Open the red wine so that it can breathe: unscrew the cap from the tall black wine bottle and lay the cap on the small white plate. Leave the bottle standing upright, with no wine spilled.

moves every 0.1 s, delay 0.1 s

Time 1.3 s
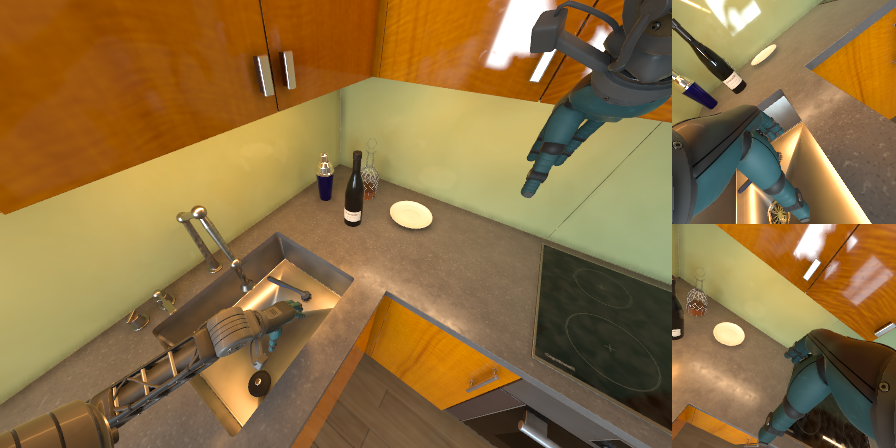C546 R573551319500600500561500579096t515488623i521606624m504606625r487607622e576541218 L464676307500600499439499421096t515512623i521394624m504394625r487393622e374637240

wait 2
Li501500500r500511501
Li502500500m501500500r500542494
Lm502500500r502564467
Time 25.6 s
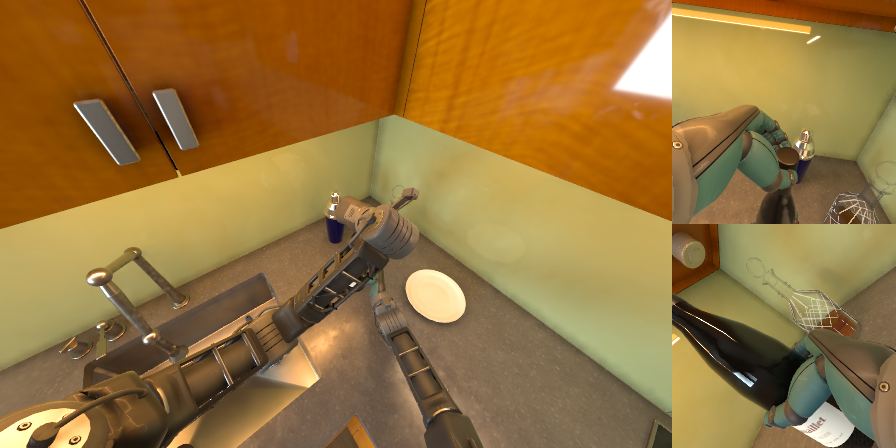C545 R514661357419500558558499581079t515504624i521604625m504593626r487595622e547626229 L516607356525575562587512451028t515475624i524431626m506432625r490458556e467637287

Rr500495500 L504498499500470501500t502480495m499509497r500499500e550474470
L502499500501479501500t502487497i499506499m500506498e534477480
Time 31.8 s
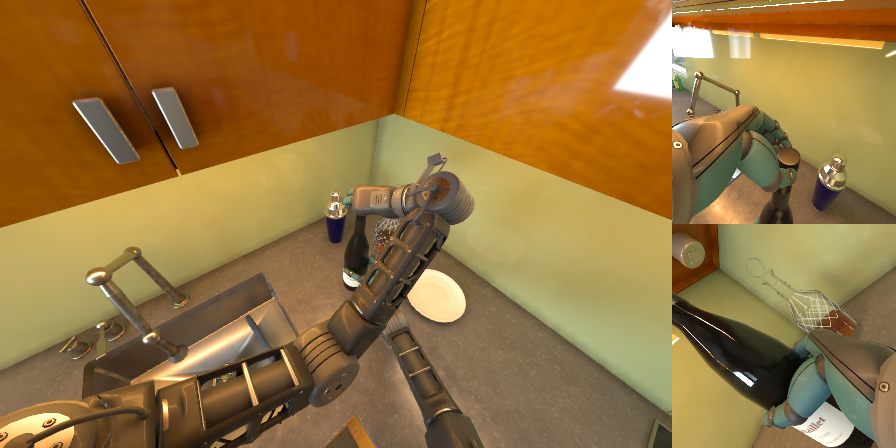C546 R514661357419500558558500581080t515504624i521604625m504594626r487596622e547626229 L518597356495575566599512495027t515473624i524430625m506433625r490457555e494620274

Rt500496499i500502499m500505500r500505500 L520501509500511500500e496498509
Rt501479496m500511500r500508500 L523506510500515500500t502481494e493502511
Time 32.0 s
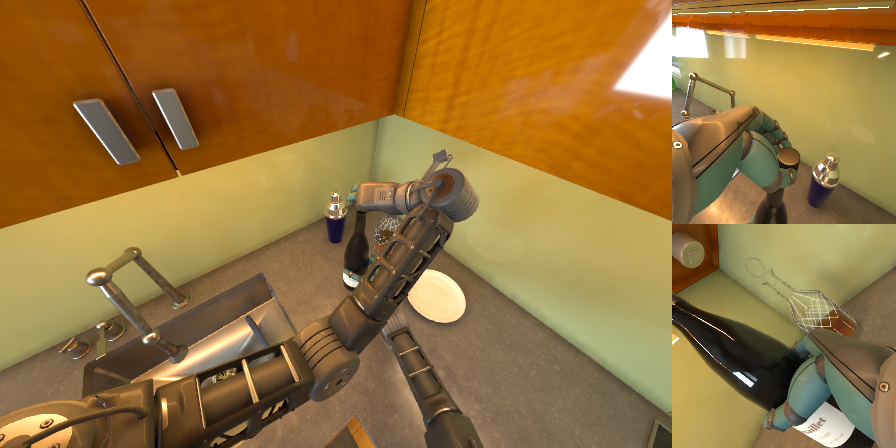C546 R514661358419500558558500581083t515501624i521604625m504595626r487597622e547626229 L521596358497575567599512491027t515474624i524430625m506433625r490457555e494619276

Rt500484498i500501500r500508500 L526509511500518500500e488506513
Rt500491499 L526511509500519500500i499510497m499508497e485508514
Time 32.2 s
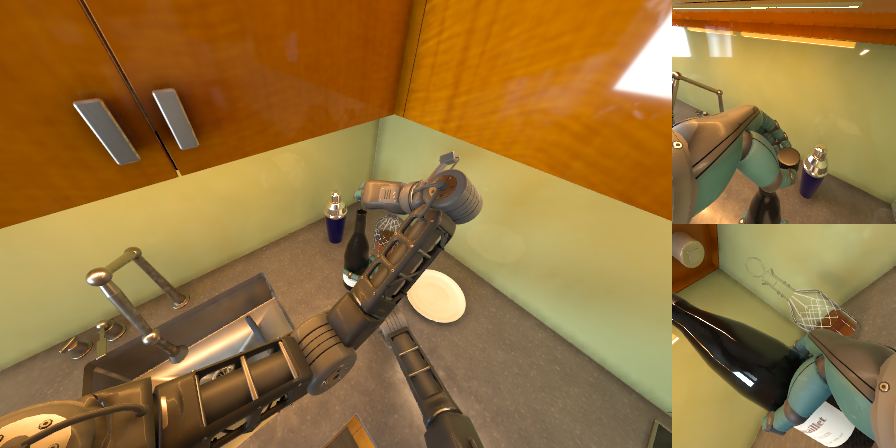C546 R514661358419500558558500581092t515496624i521606624m504600626r487601622e547626229 L526597360504575566597512480027t515474624i524431625m506433625r490457555e493619278

Rm500502499 L526513508500519500500e484509513
L525516506500520500500e483510513
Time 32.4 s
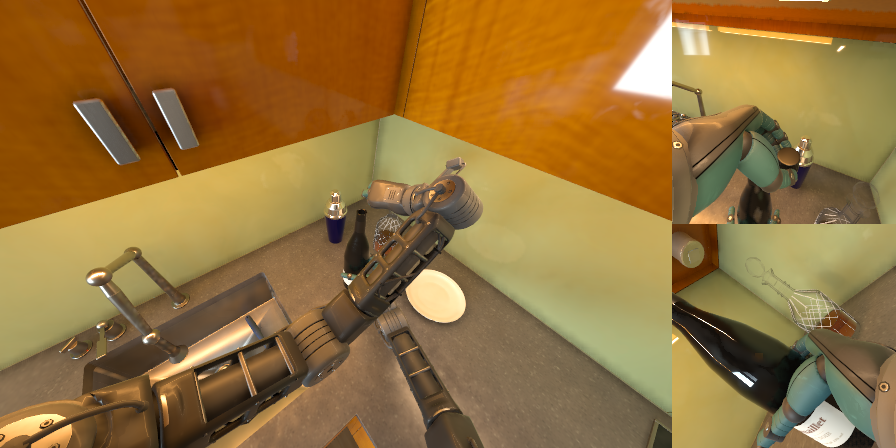C546 R514661358419500558558500581096t515485622i521606624m504606626r487606622e547626229 L532599362513575565594512467027t515474624i524431625m506433625r490457555e490620281

R501500499 L525518505500520500500e481510513
R504500497t500501500 L525519504500520500500e480509513
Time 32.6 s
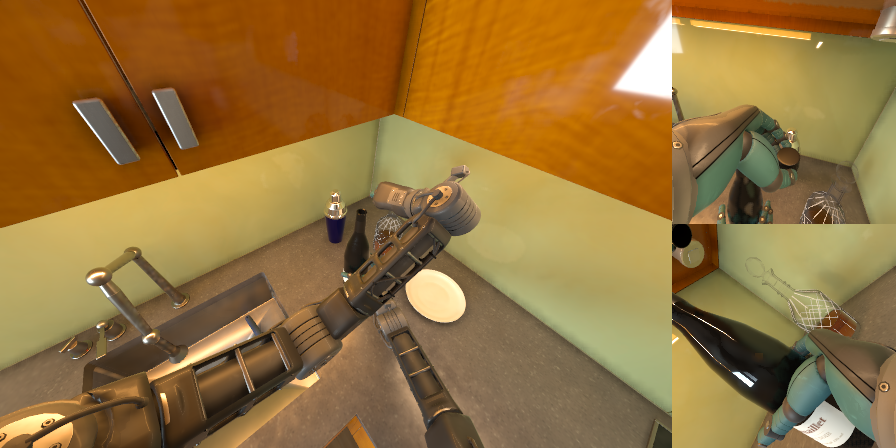C546 R514661358419500558558500581096t515487623i521606624m504606625r487607622e547626229 L538602363522575563588512454027t515474624i524431625m506433625r490457555e486622284

R510500493 L525521503500520500500e479508514
R517500487 L525524501500519500500e478508514
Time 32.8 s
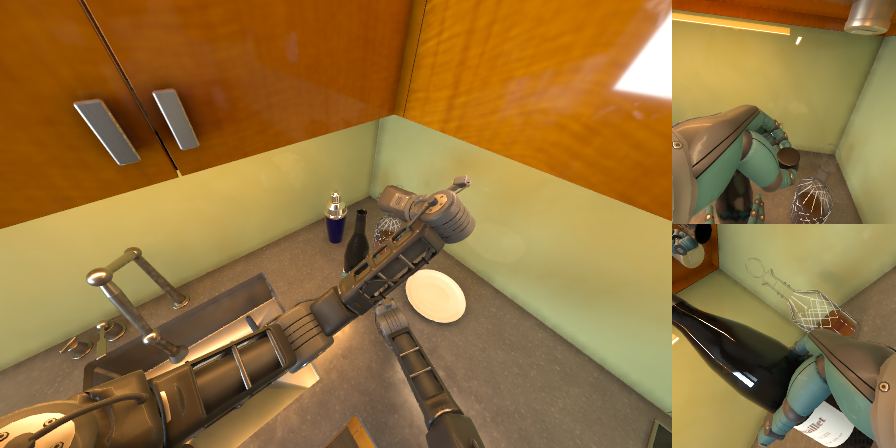C546 R515661357419500558558500581096t515487623i521606624m504607625r487607622e548626228 L544607364531575559580512442027t515474624i524431625m506433625r490457555e482624287

R523500482e536508480 L525525500500519499500e481509510
R530501474 L525527498500520499500e481508509
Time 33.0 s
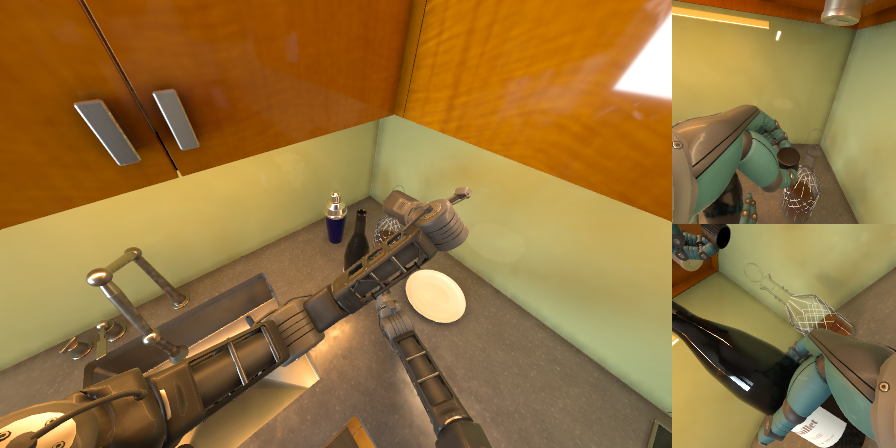C545 R518661355419500558558500581096t515488623i521606624m504607625r487607622e554628225 L550612364539575554571513431027t515474624i524431625m506433625r490457555e477626290

R535500466 L526530497500520500500e479505511
R534501460 L526534496500520500500e477501515
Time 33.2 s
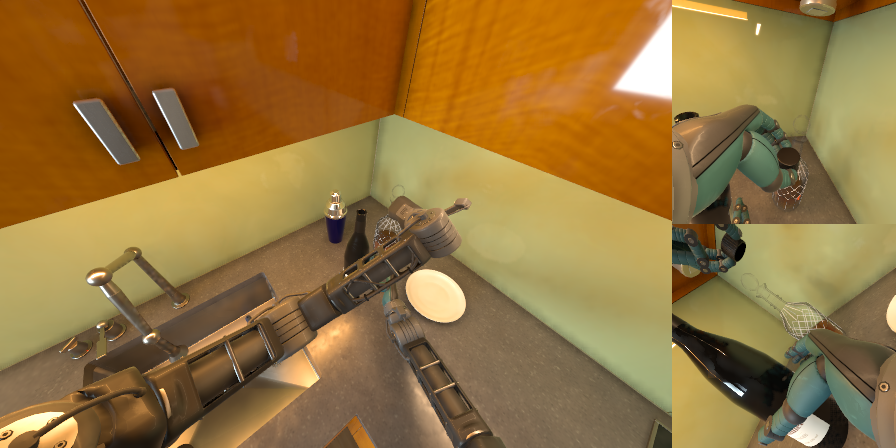C545 R525661349419500559559500581096t515488623i521606624m504607625r487607622e562630220 L555617364546575548561512422027t515474624i524431625m506433625r490457555e473627292

R531501458 L526537494499520500500e479502512
R528501457 L525540492499519500500e486507504
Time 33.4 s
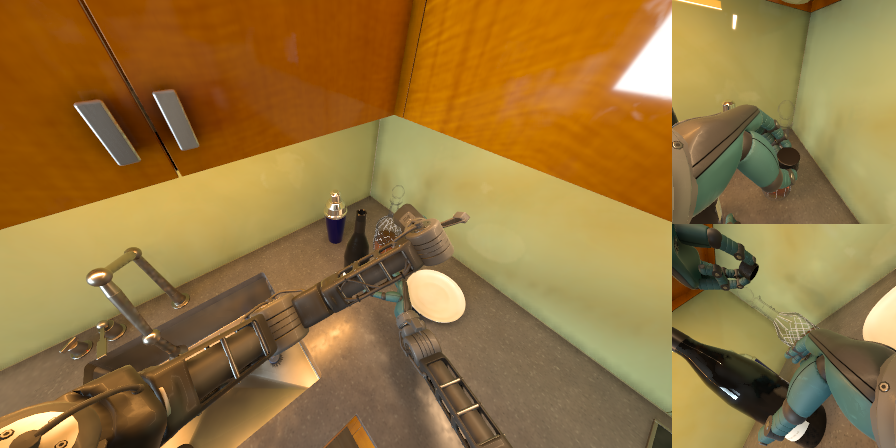C546 R532662341419500559559500581096t515488623i521606624m504607625r487607622e572633210 L561625363553575541549513414027t515474624i524431625m506433625r490457555e469628295

R527501455 L526543490500518500500e491511497
R526501455 L526546487500517499500t501481494i499510498e495512493
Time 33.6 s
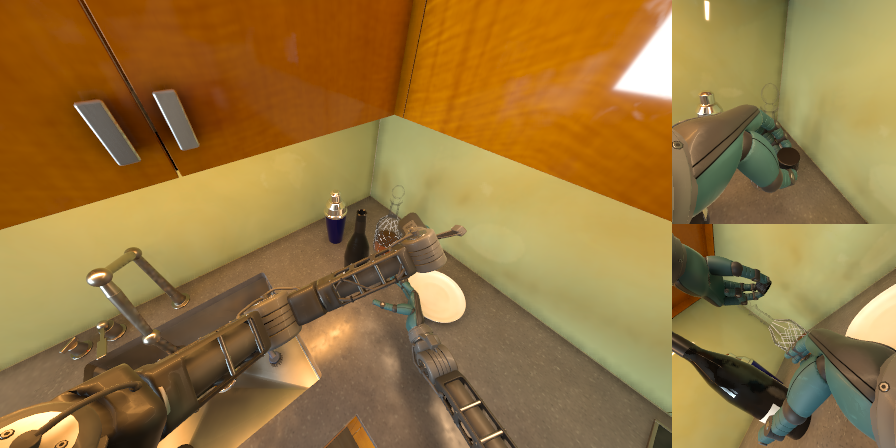C545 R538662332419500559559500581096t515488623i521606624m504607625r487607622e579634201 L567633361557575533537512408027t515474624i524431625m506433625r490457555e466629296

R525501455 L524548486500515499500e497511491
R525502455 L521548485500513500500e500510490
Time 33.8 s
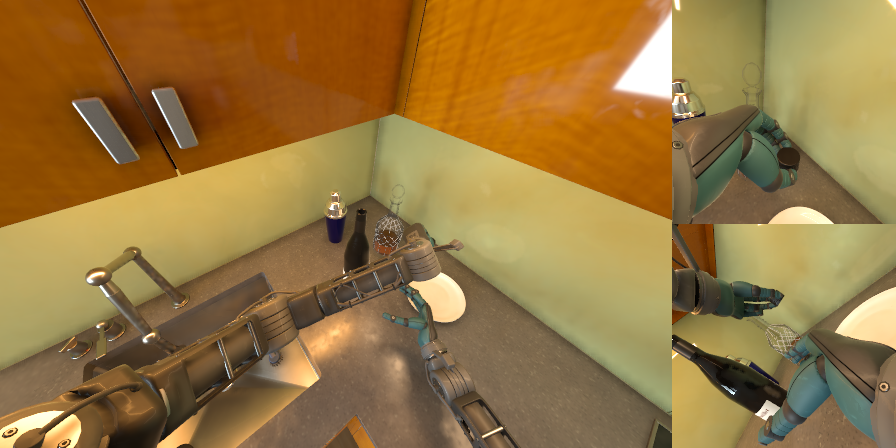C546 R544662322419501559559500581096t515488623i521606624m504607625r487607622e585634191 L573643358561575525525512404027t515474624i524431625m506433625r490457555e465631295

R525502455 L519549483500510500500e503509488
R524502454 L517549482500507500500e506509486
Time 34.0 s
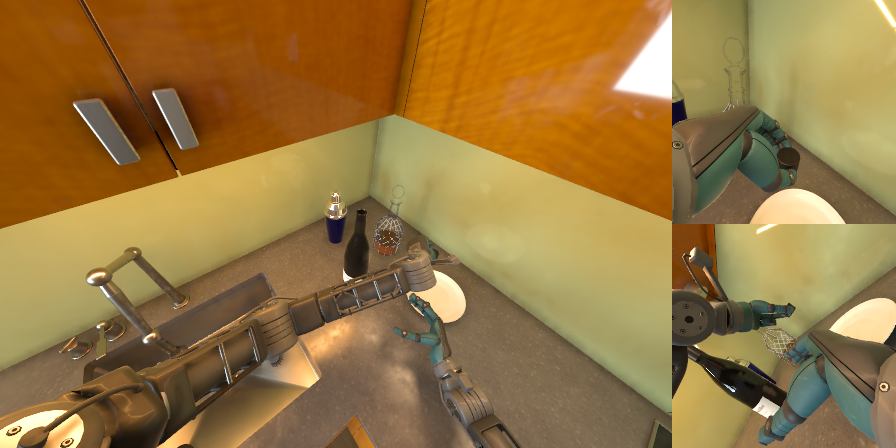C546 R550662312419500559559500581096t515488623i521606624m504607625r487607622e590633182 L577653354563575519515512402027t515474624i524430625m506433625r490457555e465633292

R524502454 L514549481500504500500e508509485
R524502454 L510545482e508508485
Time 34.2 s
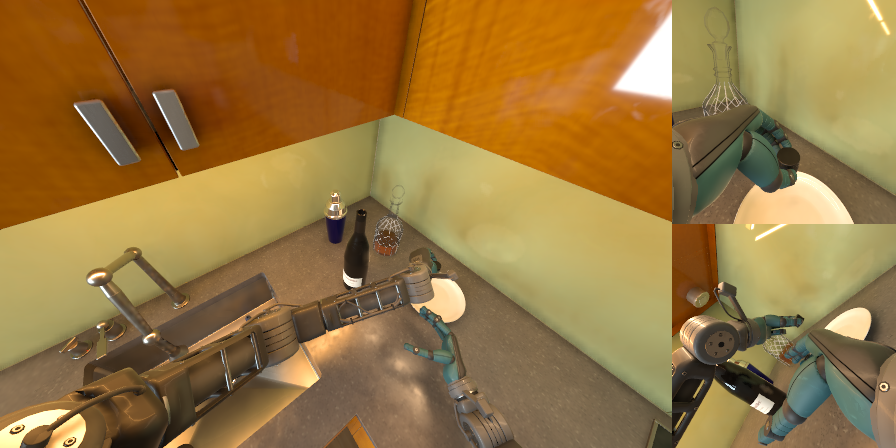C546 R555663302419500559559500581096t515488623i521606624m504607625r487607622e594630173 L581664350564575516510512401027t515474624i524430625m506433625r490457555e466635289

R523501456 L507539485
R519501464 L504531489
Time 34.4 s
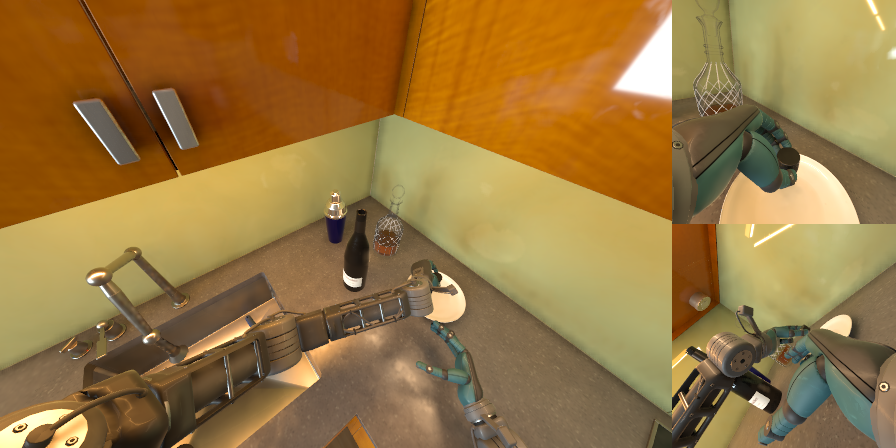C546 R560663292419500559559500581096t515488623i521606624m504607625r487607622e598626165 L583674346565575515509512401027t515474624i524431625m506433625r490457555e468637286

R514501475 L502525491
R506501488 L500518495
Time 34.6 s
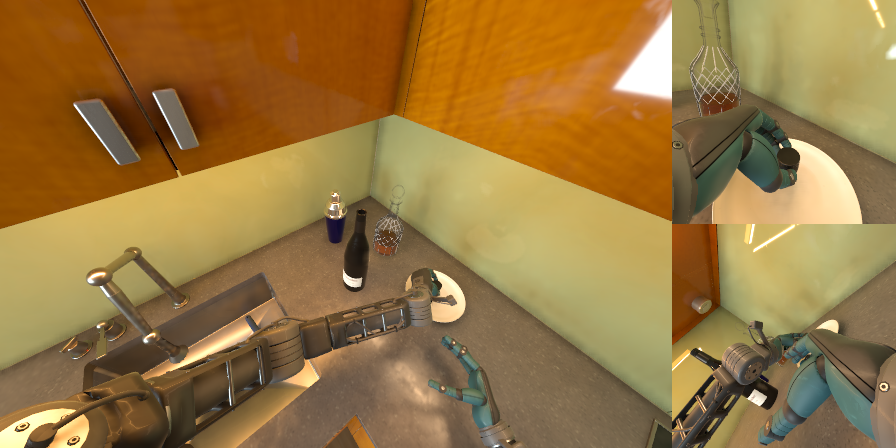C546 R565664283419500559559500581096t515488623i521606624m504607625r487607622e600623158 L584681344565575515509512401027t515474624i524431625m506433625r490457555e469638284

R501500497 L500512498
L500507501
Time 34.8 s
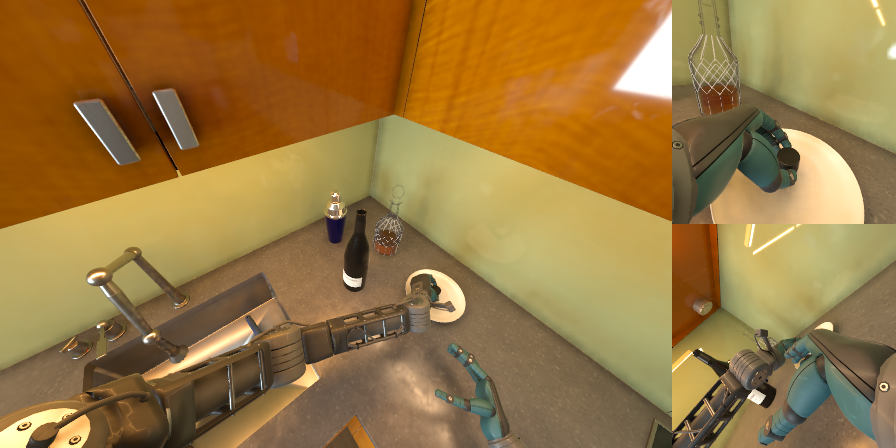C546 R566664280419500559559500581096t515488623i521606624m504607625r487607622e601621156 L584685342565575515509512401027t515474624i524431625m506433625r490457555e470639282

L500504501
hold
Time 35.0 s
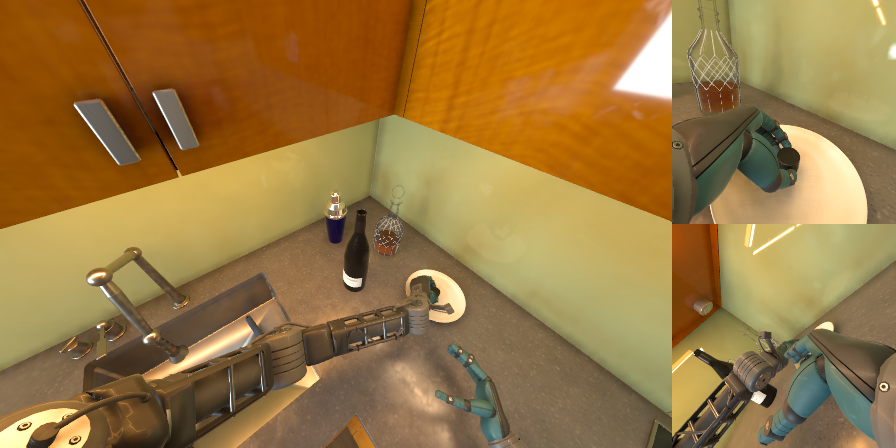C546 R566664280419500559559500581096t515488623i521606624m504607625r487607622e601621156 L584687342565575515509512401027t515474624i524431625m506433625r490457555e471639281

hold
R500500500
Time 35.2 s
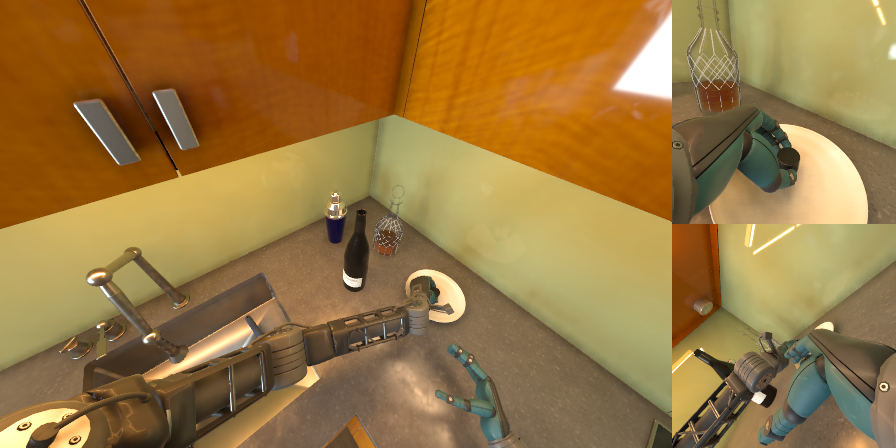C546 R566664280419500559559500581096t515488623i521606624m504607625r487607622e601621156 L584688342565575515509512401027t515474624i524431625m506433625r490457555e471639281

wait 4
Lt501489498i499506499m500505499
Lt500498500i500501500m500501500
Lt500502500i500498500m500498500
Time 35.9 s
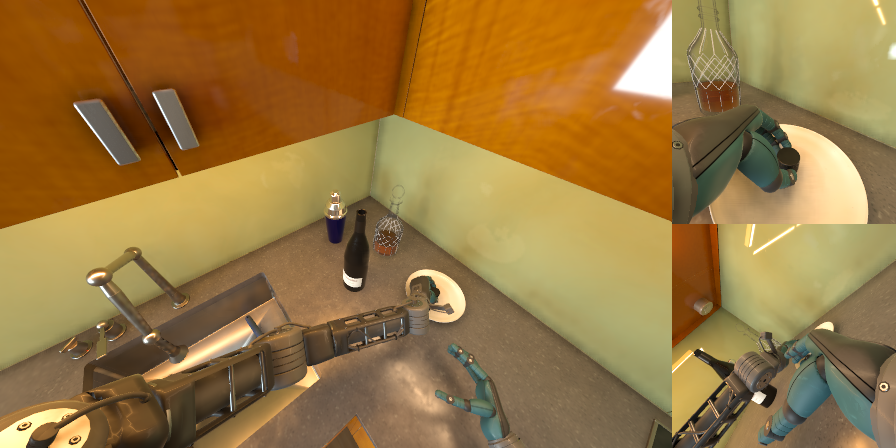C546 R566664280419500559559500581096t515488623i521606624m504607625r487607622e601621156 L584688342565575515509512401027t515474624i524430625m506433625r490457555e471639281

Lt500503500i500496500m500496500
Lt500504500i500495500m500495500
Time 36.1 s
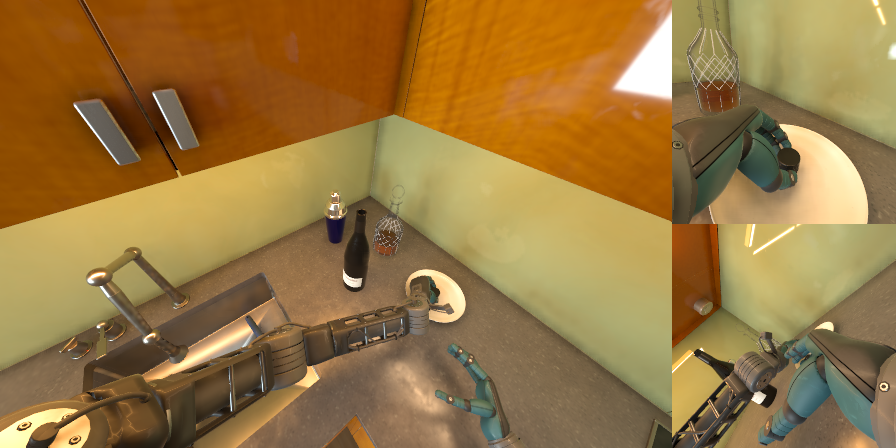C546 R566664280419500559559500581096t515488623i521606624m504607625r487607622e601621156 L584688342565575515509512401030t515476624i524430626m506432625r490457555e471639281

Lt500503500
Lt500503500i500499500m500497500r500502504
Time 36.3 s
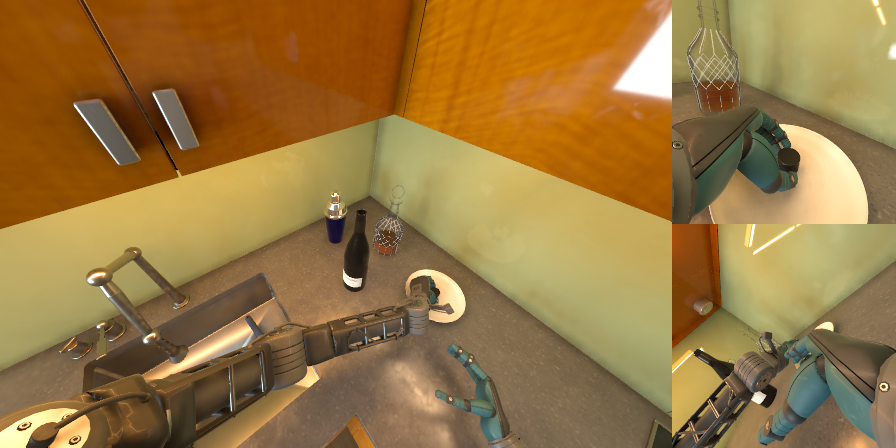C546 R566664280419500559559500581096t515488623i521606624m504607625r487607622e601621156 L584688342565575515509512401035t515477624i524427625m506429625r490457555e471639281

Lr500501505
L500498500t500509500i500493500m501491500r500501505
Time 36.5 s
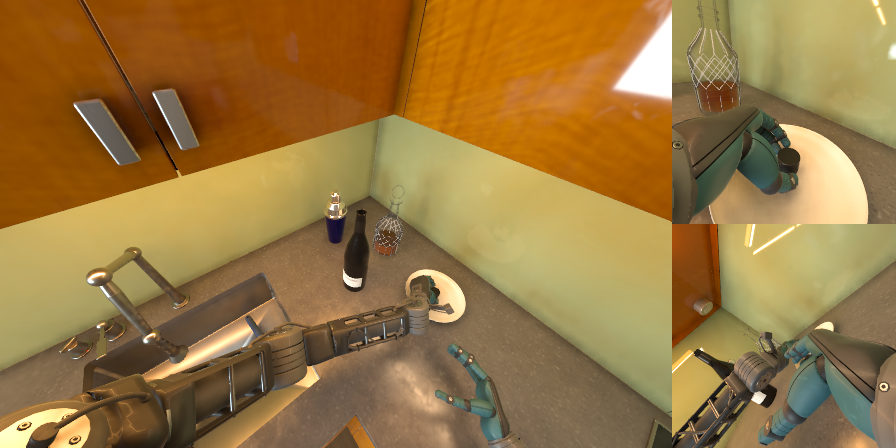C546 R566664280419500559559500581096t515488623i521606624m504607625r487607622e601621156 L584688342565575515509512401038t515479624i524425626m506427625r490457556e471639281

L500493500t500521500i500481500m501480500r500501506
L499487499t501527500i499473500m500469500r500501505
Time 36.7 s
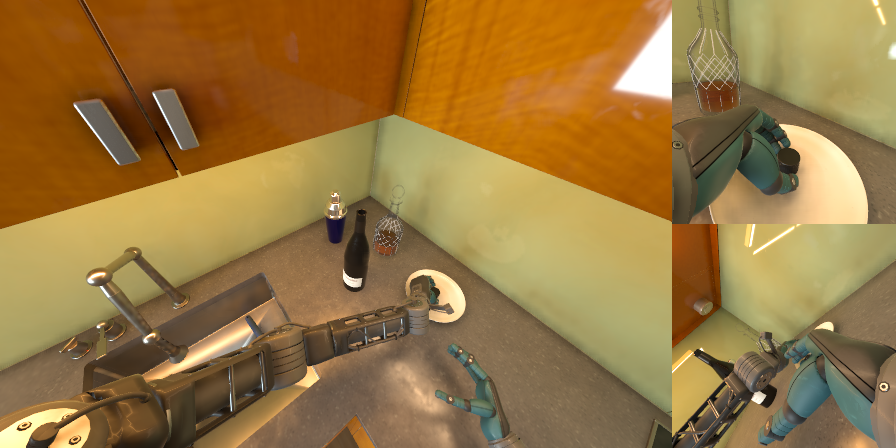C546 R566664280419500559559500581096t515488623i521606624m504607625r487607622e601621156 L584687342565575515509512401042t514481624i524424626m506424625r490458560e471639281

L498479498t501523499i499479499m500476500r500501504
L495471494t501514498e487503508
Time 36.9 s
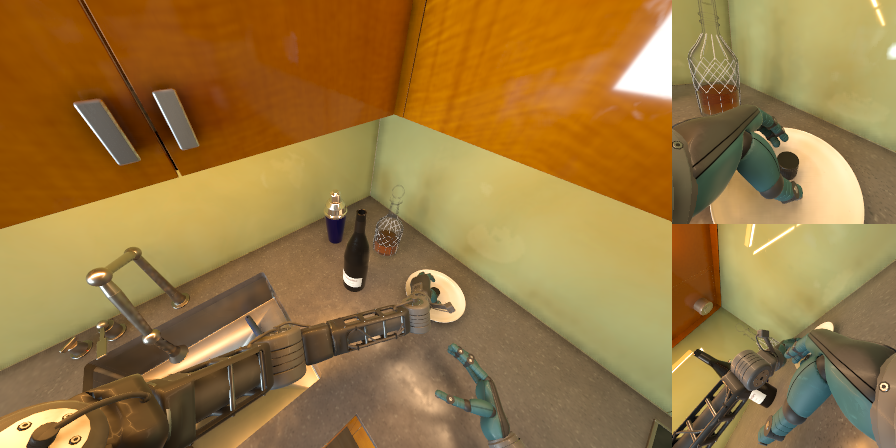C546 R566664280419500559559500581096t515488623i521606624m504607625r487607622e601621156 L584685342565575515509512401076t515498625i524407626m506407626r490459564e470639282

L491463488i500496498r500500501e482505508
L487459482t500503499r500500501e480507506
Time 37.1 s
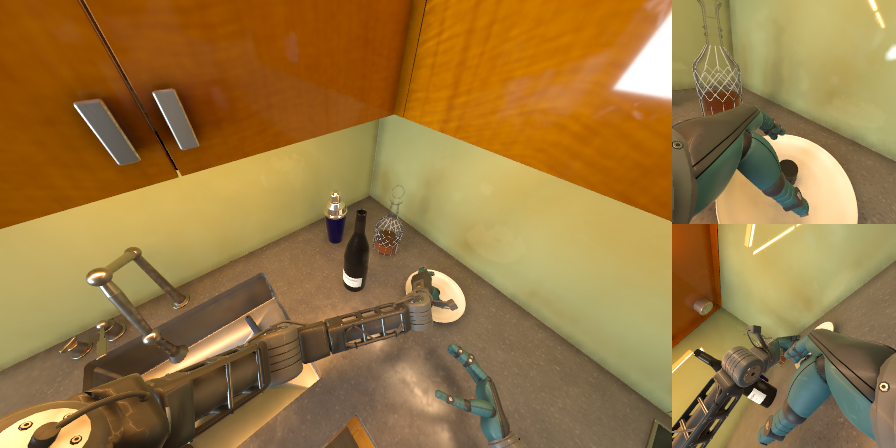C546 R566664280419500559559500581096t515488623i521606624m504607625r487607622e601621156 L583678341565575515509512401096t515509624i523399626m506395626r490460565e467639283

L484461477e480508503
L483466476e481507501
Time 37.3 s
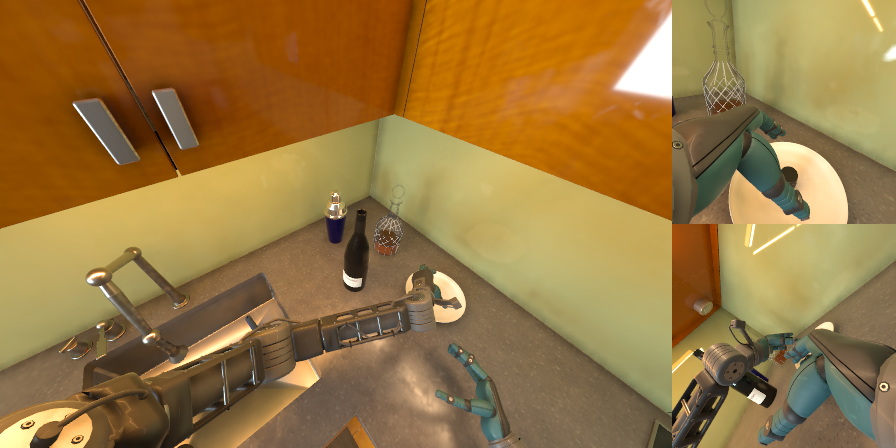C546 R566664280419500559559500581096t515488623i521606624m504607625r487607622e601621156 L581669337565575515509512401096t515512623i523399626m506394626r490459566e463641285

L485476479
L489485485
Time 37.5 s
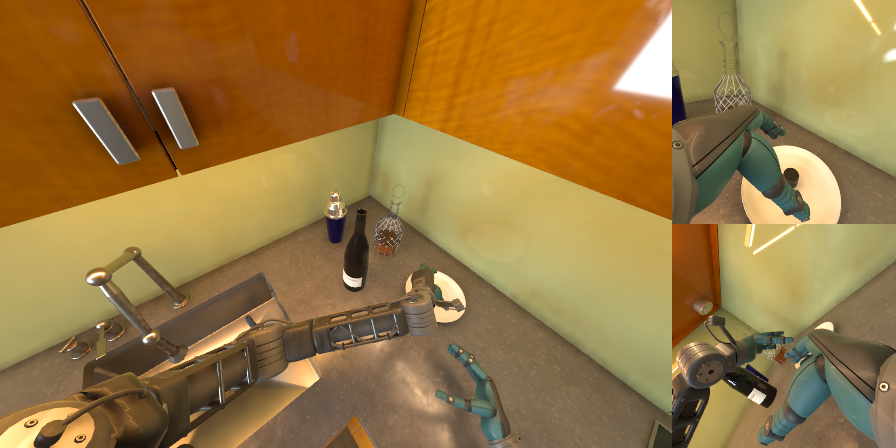C546 R566664280419500559559500581096t515488623i521606624m504607625r487607622e601621156 L577661332565575515509512401096t515512623i523399626m506394626r490460566e459643285

L495493492
hold
